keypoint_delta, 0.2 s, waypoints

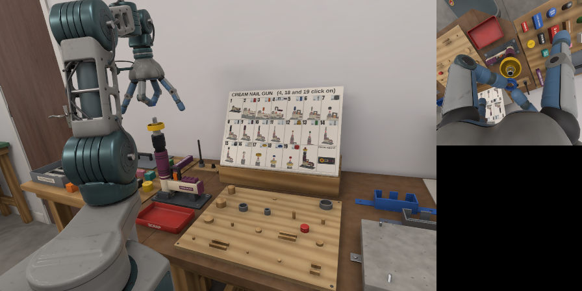R -231 127 834, 0 100 -1, 12 1 99, 17, tips 0 -18 127, 109 0 150, 0 18 126, -97 0 156. Base. Camera 446, -3 31 95, 99 11 0

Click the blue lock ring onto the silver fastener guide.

R499511502503500514499499485t500502499i500500500m500498498r500500500 B500500500
